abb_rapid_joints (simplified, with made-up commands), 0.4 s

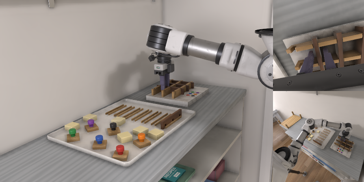R joints -9 104 102 82 74 81 -66, 742 -305 47, 0 0 -100, -9 -100 0, 27. Torso joints 607. Base. Camera 168 886 435, 50 -81 -29, -86 -51 -6
MoveAbsJ [-9.0,104.3,101.8,82.3,73.8,80.5,-65.5], v10, fine, tool0;
g_MoveTo 26.8;
Set_torso [607.5];
Set_base [0.0,0.0,0.0];

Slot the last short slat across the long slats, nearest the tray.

MoveAbsJ [-11.8,107.1,99.9,85.3,71.7,81.8,-69.8], v80, fine, tool0;
Set_base [-0.1,0.0,0.0];
